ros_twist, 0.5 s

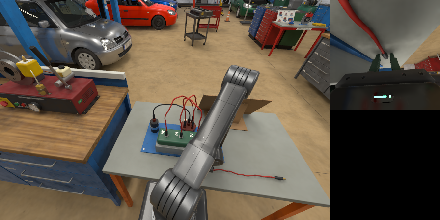R 330 -20 10, 7 70 -71, -99 11 0, 28. Base. Camera -85 11 802, 74 11 -67, 14 -99 0

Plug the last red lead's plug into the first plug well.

twist: {linear: {x: 0.001, y: 0.001, z: -0.001}, angular: {x: 0.00, y: 0.00, z: 0.00}}
gripper: {position: 0.000}
cmd_vel: {linear: {x: 0.000, y: 0.000}, angular: {z: 0.000}}
